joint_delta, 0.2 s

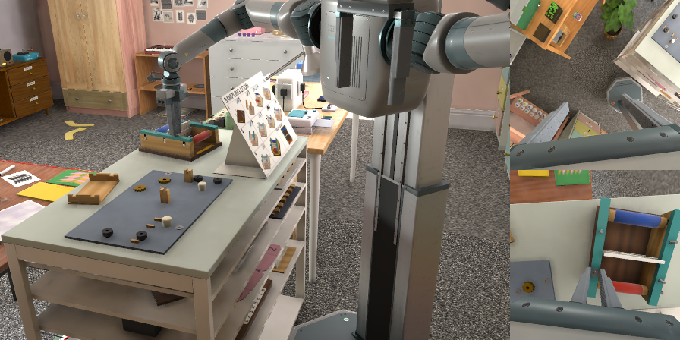R joints 62 94 -89 94 -90 63 58, 377 -700 106, 0 0 -100, -84 -55 0, 21. L joints 122 76 -85 123 -61 115 -125, 384 418 496, 0 0 -100, 0 -100 0, 128. Torso joints 855. Base. Camera 923 1087 698, -41 -83 -38, -89 45 -2

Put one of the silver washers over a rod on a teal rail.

R495495496496499491500479 B500500500
